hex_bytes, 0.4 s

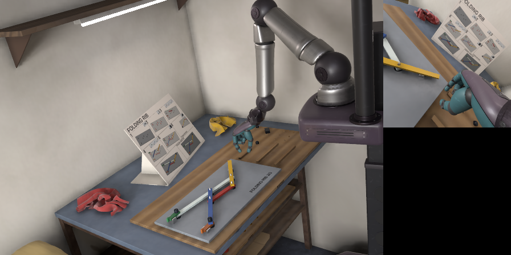R 73 818 1627, 0 100 -1, -92 0 38, 12, tips 15 27 125, 15 66 126, 6 43 74, -10 40 66, -21 39 59. Base. Camera 1661, -7 38 92, 98 18 0

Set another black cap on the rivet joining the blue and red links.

33282F8118068069F5DED800800800800800800800800800800800800800800800800800800
